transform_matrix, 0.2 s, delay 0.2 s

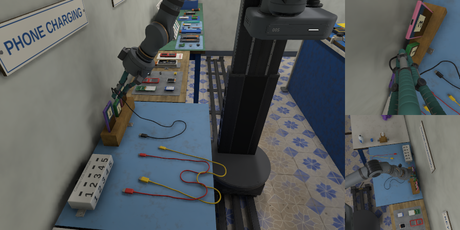R 320 -615 155, 1 -62 -78, -86 39 -33, 12. Base. Camera 996 -315 588, -79 -10 -61, -10 99 -3
matrix: -0.510 -0.860 0.015 0.320 -0.677 0.391 -0.624 -0.615 0.531 -0.328 -0.781 0.155; gripper: 0.012
base: 0.000 0.000 0.000

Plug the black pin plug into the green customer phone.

matrix: -0.511 -0.860 0.015 0.320 -0.691 0.400 -0.603 -0.613 0.512 -0.318 -0.798 0.160; gripper: 0.000
